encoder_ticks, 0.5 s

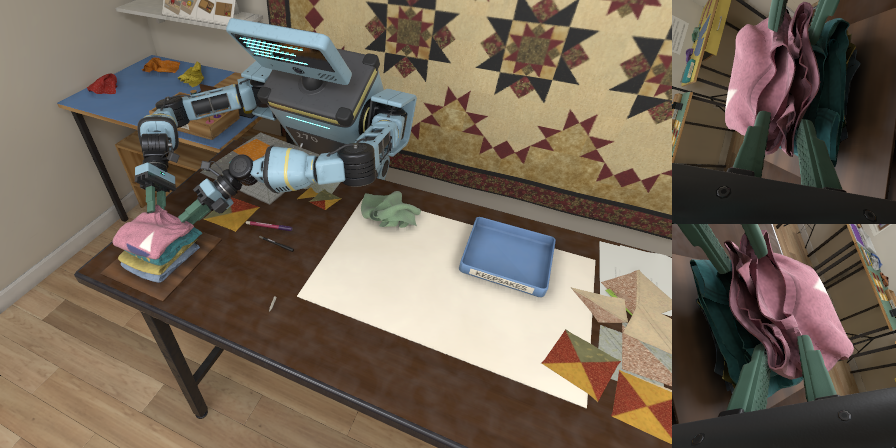R joints 112 47 -72 93 -103 39 -56, 702 -174 105, 69 55 -46, 60 -8 80, 26. L joints 132 13 -101 86 -136 43 -1, 685 -73 101, 76 -45 -47, -55 -5 -83, 26. Torso joints 347. Base. Camera 1256 733 900, -64 -37 -68, -50 87 -1
3320,2586,1225,3104,873,2490,1408,26,3550,2201,898,3029,506,2537,2033,26,347,0,0,2048

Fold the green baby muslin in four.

3324,2642,1237,3216,839,2527,1494,26,3581,2227,908,3136,507,2604,2085,26,348,0,0,2048
